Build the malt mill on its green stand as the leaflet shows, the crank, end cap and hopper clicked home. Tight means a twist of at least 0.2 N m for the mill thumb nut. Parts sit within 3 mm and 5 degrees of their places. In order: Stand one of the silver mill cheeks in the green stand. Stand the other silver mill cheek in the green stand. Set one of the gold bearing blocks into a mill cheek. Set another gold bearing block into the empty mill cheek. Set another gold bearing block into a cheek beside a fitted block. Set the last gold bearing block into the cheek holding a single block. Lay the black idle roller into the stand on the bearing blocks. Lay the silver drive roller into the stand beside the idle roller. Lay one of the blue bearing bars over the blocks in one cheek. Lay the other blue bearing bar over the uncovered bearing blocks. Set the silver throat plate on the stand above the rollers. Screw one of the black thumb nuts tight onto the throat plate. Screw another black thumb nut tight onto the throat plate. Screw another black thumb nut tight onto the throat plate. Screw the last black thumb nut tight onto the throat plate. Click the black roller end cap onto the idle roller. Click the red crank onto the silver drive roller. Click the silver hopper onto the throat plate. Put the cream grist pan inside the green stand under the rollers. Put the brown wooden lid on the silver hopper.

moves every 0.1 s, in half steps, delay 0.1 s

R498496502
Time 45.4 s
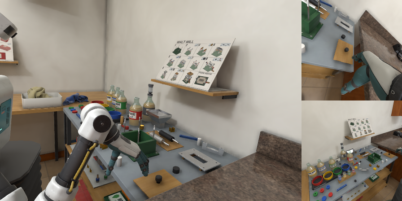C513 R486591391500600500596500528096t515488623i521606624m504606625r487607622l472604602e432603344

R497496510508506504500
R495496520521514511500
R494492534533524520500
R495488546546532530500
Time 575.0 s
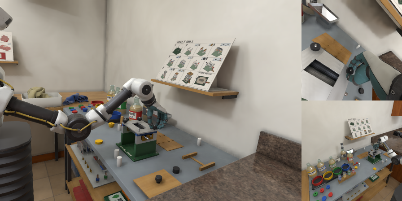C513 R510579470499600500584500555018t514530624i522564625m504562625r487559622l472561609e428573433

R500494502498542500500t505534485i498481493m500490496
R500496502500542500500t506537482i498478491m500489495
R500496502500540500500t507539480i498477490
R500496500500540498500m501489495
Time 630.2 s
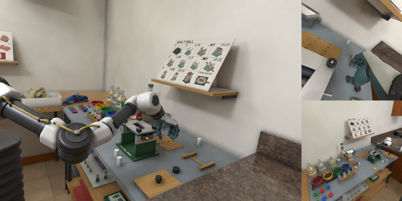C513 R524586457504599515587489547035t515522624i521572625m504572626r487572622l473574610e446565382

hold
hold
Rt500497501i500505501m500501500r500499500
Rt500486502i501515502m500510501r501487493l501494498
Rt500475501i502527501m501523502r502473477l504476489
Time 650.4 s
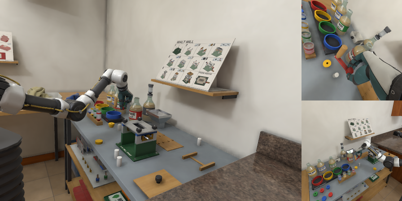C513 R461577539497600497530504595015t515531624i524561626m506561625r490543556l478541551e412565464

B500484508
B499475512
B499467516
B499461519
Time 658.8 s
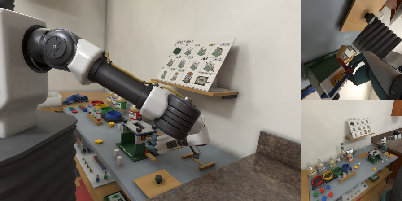C513 R506589447436510576432539438015t516530624i525560625m507560625r490543556l478541551e517533366

hold
R498496500
hold
hold
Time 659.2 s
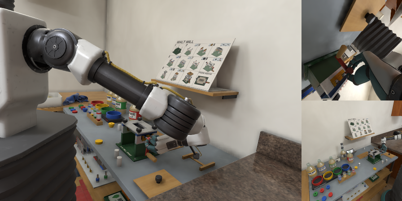C513 R506589447436510576432539438015t516530624i525560625m507560625r490543556l478541551e517533366

hold
hold
hold
R500498500
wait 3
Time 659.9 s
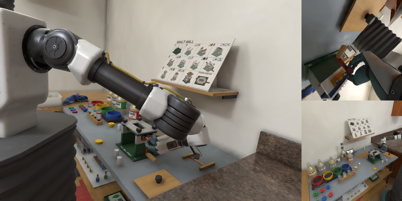C513 R507589447436510576432539438015t516530624i525560625m507560625r490543556l478541551e517533366

R502498502498500494500
R506500504497502488500
R504500504497502490500
hold
hold
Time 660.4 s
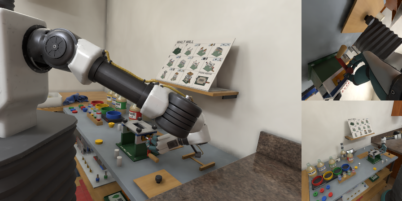C513 R508590448437515576434542438015t516530624i525560625m507560625r490543556l478541551e517532366

R498496500
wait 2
R496494500
R494492500
R494492500500502498500
R494492504
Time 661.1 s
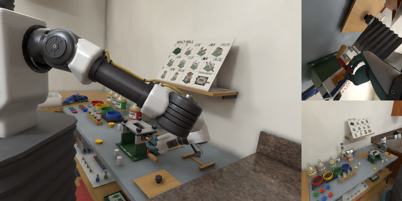C513 R507589448438515577434542438015t516530624i525560625m507560625r490543556l478541551e518530366

R494494506
R492496506
R492498506
R490498509
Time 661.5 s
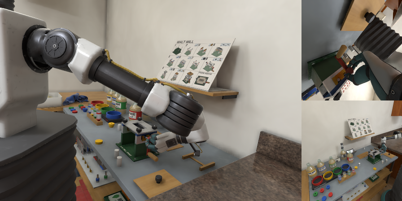C513 R507589449438515577434542438015t516530624i525560625m507560625r490543556l478541551e518530366

R491496511
R491496511
R491496513
R489496513
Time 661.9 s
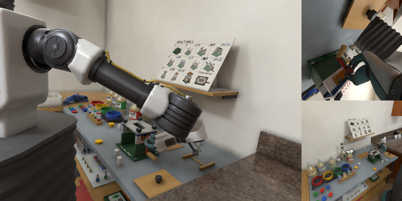C513 R506589450438515577434542438015t516530624i525560625m507560625r490543556l478541551e517532366

R487496515
R485496517
R496496504500500500500
hold
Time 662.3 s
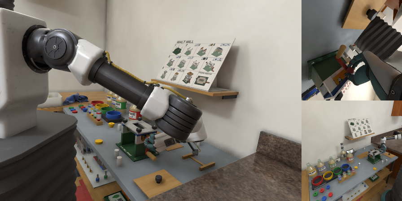C513 R506589450438516577434542438015t516531624i525560625m507560625r490543556l478541551e517532366

hold
hold
R494496504
hold
hold
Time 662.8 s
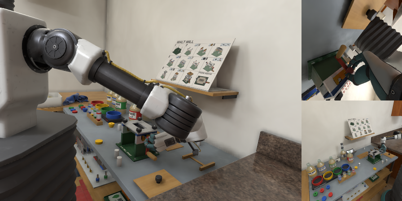C513 R506589450438516577434542438015t516531624i525560625m507560625r490543556l478541551e517532367

R496496504
R496496502
R498496500498500500500
R498496500498498500500
R498498500498498500500
R498498500
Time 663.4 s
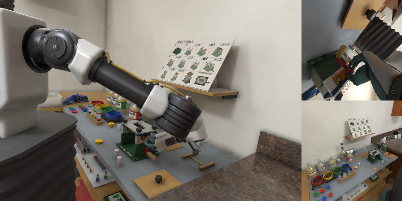C513 R506589450437517576434541437015t516530624i525560625m507560625r490543556l478541551e517532367

R498498500498500500500
hold
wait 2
R498496502
R494496504
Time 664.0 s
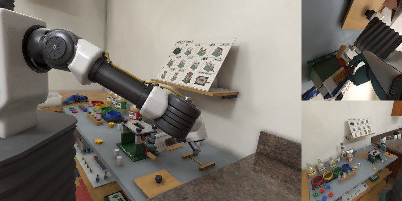C513 R506589450437517576434541437015t516530624i525560625m507560625r490543556l478541551e517533367

R492496508
R491496511
R491496511
R491496511
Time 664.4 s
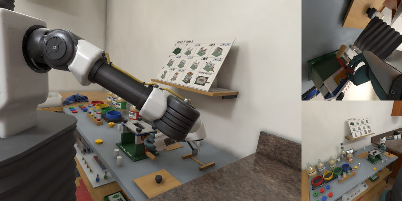C513 R505589452437517576434541437015t516531624i525560625m507560625r490543556l478541551e516534368

R491496511
R491496511
R491496511500500498500
R491496511
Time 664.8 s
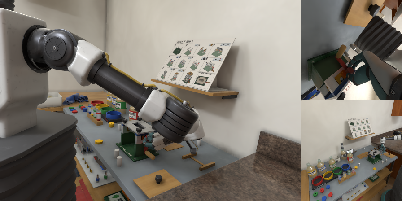C513 R504590453437517576434541436015t516531624i525560625m507560625r490543556l478541551e516535368

R489496515
R487496517
R496496502500500500500
hold
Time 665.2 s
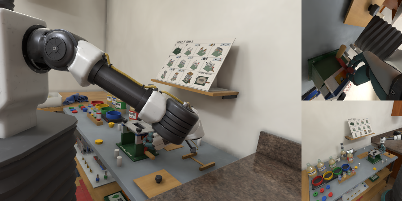C513 R504590454437518576435541436015t516531624i525561625m507560625r490543556l478541551e516536368

hold
hold
Rt502517495i497488496m499490495
hold
hold
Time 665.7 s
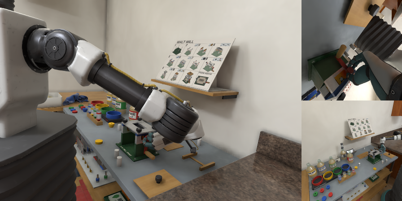C513 R504590453437518576435541436015t516531624i525561625m506560625r490543556l478541551e516535368

R496496500
R496494496502500498500
R496494494
R498494494502500498500
hold
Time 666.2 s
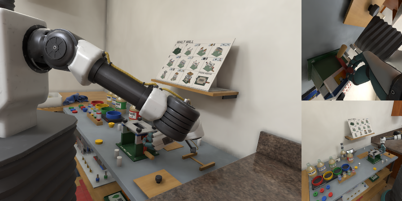C513 R503589453438518576435542437015t517531624i524561625m506560625r490543556l478541551e517533367

Rt499517495m500491496
hold
R498496498
hold
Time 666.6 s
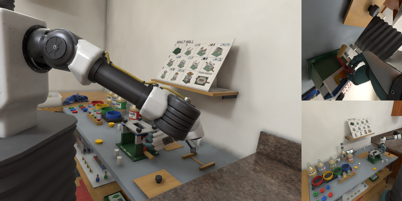C513 R504589453438518576435543437015t517530624i525561625m507560625r490543556l478541551e517533367

hold
Ri497488496m499492496
Rt499508498i498494498m500496498
Rt500499500i500501500m501500500
Rt500497500i500502500m500502500
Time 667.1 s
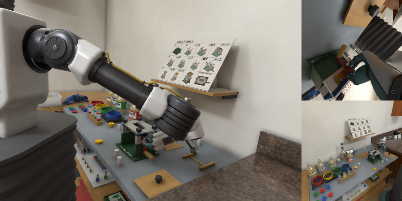C513 R504590453438518576435543437015t517530624i524561625m506560625r490543556l478541551e517533367

R502494496t500496500i500504500m500504500
R515492479t499492500i500509500m500510500r500499502l500499501
R534490464500500496500i500510499m500510500r500499504l500499503
R558502469505494482500t499497500i499506499m500506500r500497505l501498507
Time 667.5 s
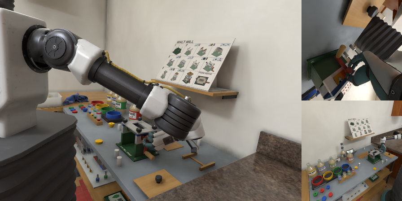C513 R506589450438518576435543437029t516524624i524569626m507568625r490542557l478541551e518529366

R573514486512486463500i499501500r500499506
R573520510523474451500l500500503
R562518527531466446500t499500500r500501503l500500502
R542512544535458448500r500500502l500500502
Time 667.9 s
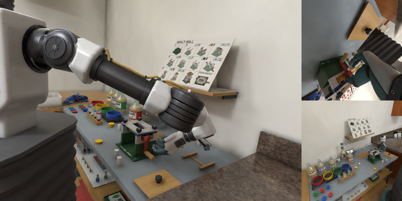C513 R519592448434526571456563436034t516523624i523572625m507571625r490540563l478539557e518531369

R525506555537454450500r500500502
R512496567537450452500
R506486574538450454500r500500501
R498474582538448454500
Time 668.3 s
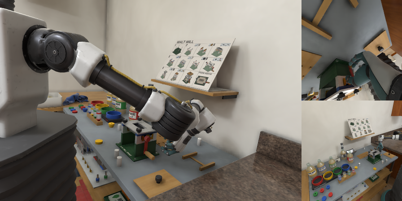C513 R524594456425532558494584445034t515522624i523572625m507571625r490540565l478539559e515538376

R489468589538446454500
R471460600536444456500
R456456607534444458500
R442454607530448462500
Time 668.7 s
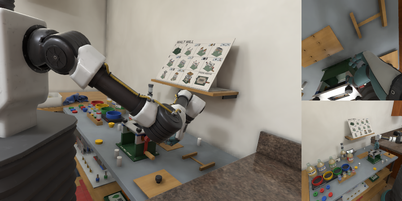C513 R522588474418546535540589477034t515522624i523572625m507571625r490540566l478539559e506549395

R437454602526456467500
R444460579519468473500
R459466556513478479500
R476478529507488488500
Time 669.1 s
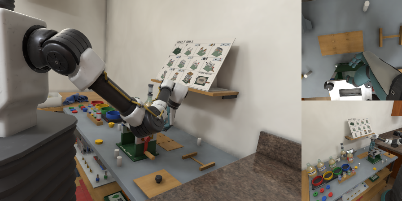C513 R513582491421557522559581502034t515522624i523572625m507571625r490540566l478539559e497553409

hold
hold
hold
hold
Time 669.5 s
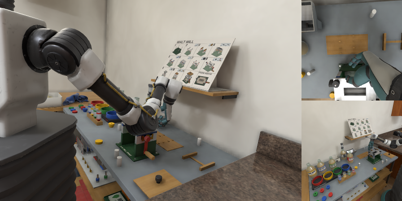C513 R510580494423561519563577508034t515522624i523572625m507571625r490540566l478539559e494554413

hold
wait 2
R498496496
hold
hold
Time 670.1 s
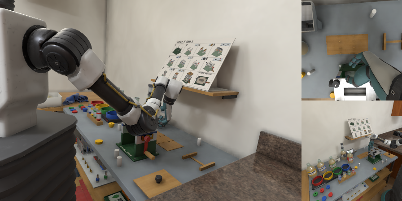C513 R510580494423561519563577508034t515522624i523572625m507571625r490540566l478539559e494554413

hold
hold
B506501508
B516504523
B526507538
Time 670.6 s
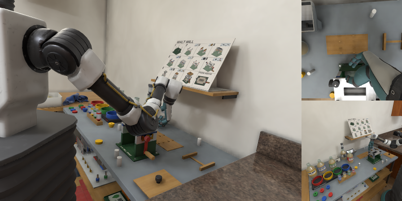C513 R509579495423561519563577508034t515522624i523572625m507571625r490540566l478539559e494554415

B533509548
B538510554
B538510555
B533509548
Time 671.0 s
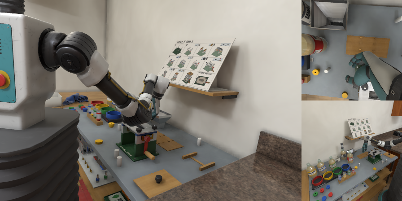C513 R492580524421561508561577517034t515522624i523572625m507571625r490540566l478539559e487554442

B526507538
R499492488 B516504523
hold
hold
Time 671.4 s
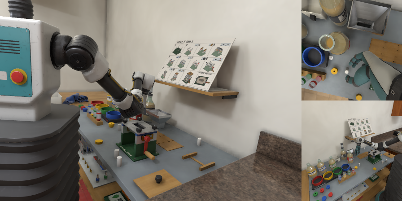C513 R473580546421561499559577523034t515522624i523572625m507571625r490540566l478539559e480554462

hold
hold
hold
hold
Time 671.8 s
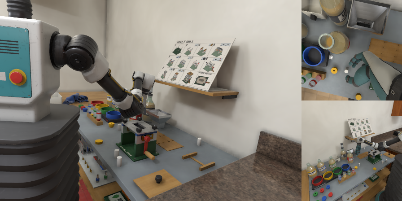C513 R475580545420561499559577524034t515522624i523572625m507571625r490540566l478539559e479554463

hold
hold
hold
Rt500499500i500502500
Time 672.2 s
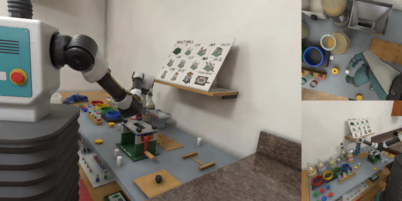C513 R474580545421561499559577523034t515522624i523572625m507571625r490540566l478539559e479554463

Rt500489502i501514500m500507501r500500503
Rt497468499i500532496m499522499r499505523l501499511
Rt500452489i498548486m498540493r495535546l498513536
Rt500457484i497543482m498546486r494577539l493553543
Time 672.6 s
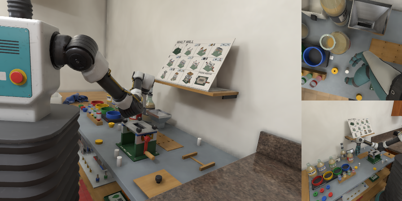C513 R474580545421561499559577523057t514511626i524586625m507579626r490540572l479539562e479554463

Rt500471483m498538484r495579518l490581517
R498496498t501487489i499512492r501552496l492569493
Rt501494494r504518494l497535482
Rr503511494l501510491
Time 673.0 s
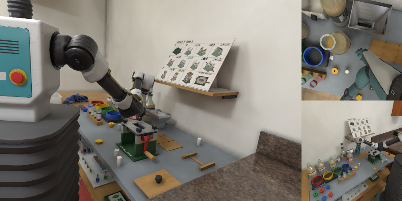C513 R474580545421561499559577523096t515465608i521629607m504629609r485622609l469617593e479554463

R500496500502498496500t500505505i500495504m500495504r501500502l503498502
R511494509509494483500t500510508r500498503l502497503
R523490519516492469500t500508507i500495504m500495504l501496504
R534484528522488455500t500503503i500496504m500495504r500496503
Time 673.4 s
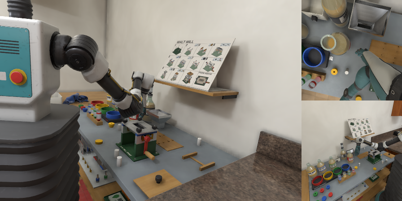C513 R475580546423564499562574526096t515468611i521626610m504626612r487625609l471618591e478554463

R544478534525486445500i500496504m500496504
R552474535523486439500t499500500i500496504m500496503
R560472535520486435500t500502501i500497502
R568470536514488431500i500497502m500498501
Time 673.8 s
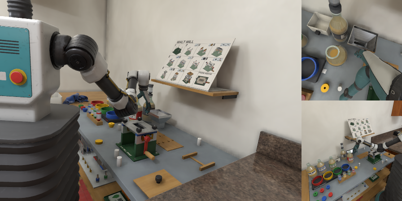C513 R485577553449586505579545541096t515472614i521621615m504621616r487621612l472616594e472556467

R578476542510488429500t501500500i500499500m500500501
R589490551506486430500t500500499
R593516553503486438500t500500499
R589542547501488454500
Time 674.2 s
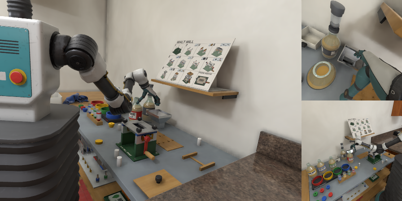C513 R505575563497600508585498552096t516475615i521619616m504621617r487621612l472616594e465554473

R576556534501492474500t499498499m500500499
R557554519501496488500t501499500
R538538508
R518520501
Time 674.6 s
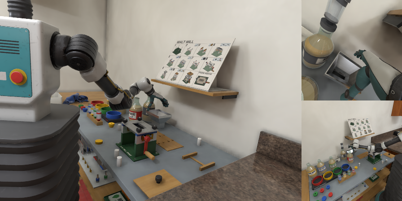C513 R519585570513599508581485557096t515474615i521620615m504620616r487621612l472616594e466550476

hold
hold
hold
hold
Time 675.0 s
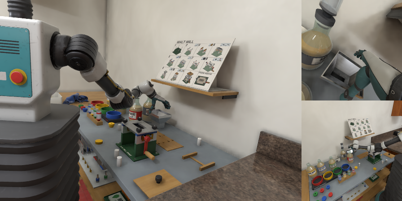C513 R521587570513599509581484556096t515474615i521620615m504621616r487621612l472616594e466550476

R500512498
R502528498502502500500
R504534498
R504530498t500502502i500496503m500495503r500496503l500495504
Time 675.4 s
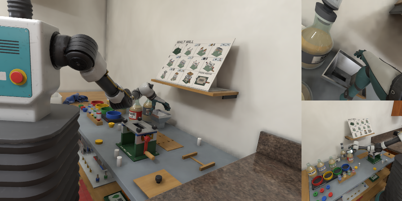C513 R521592570513599509582484555096t515474615i521620615m504621616r487621612l472616594e466550476

R502516500t500505503
R498504498500498500500i500496503m500496503r500496503l500495504
R498496498500500500500t500501500i500495503m500496503r500496503l500491506
Rt500498499i500499500m500496503r500496503
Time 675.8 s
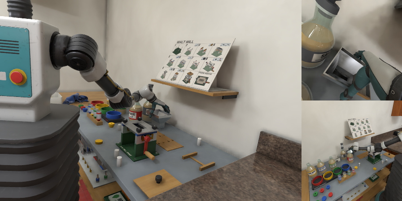C513 R521594570513599509581484556096t515476617i521616618m504616619r487617616l472608600e465549477

Rm500495503r500495503
R498498496m500495503r500495503l500496502
Rt500501500i500501500m499500500r500499500l500501500
R498498496500498500500t500510504i500496502m500499500r500498501l500506496
Rt500519507i500491503m500496500r500497501
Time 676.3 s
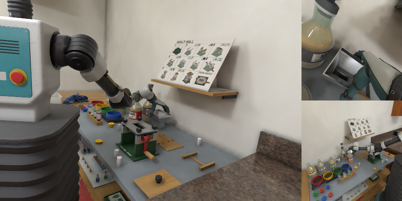C513 R522594570513599509582484556096t515474615i521616618m504613622r487613618l472601604e465549477

R498496496500500500500t500523507i500487504m500492501r500496501
Rm500491501r500494502
Ri499486505m500489502r500493502l499502499
Rr501494502
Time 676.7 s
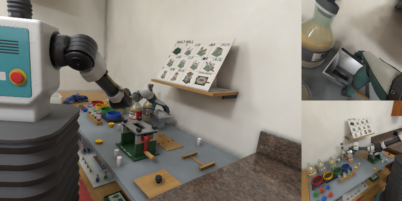C513 R522594570513599509581485556096t516486620i521614619m504612622r487613618l473604603e465549477

Rt499513503
Rt498513503
R498488498
R498470498
R498462500t497512503i500485505m501489502
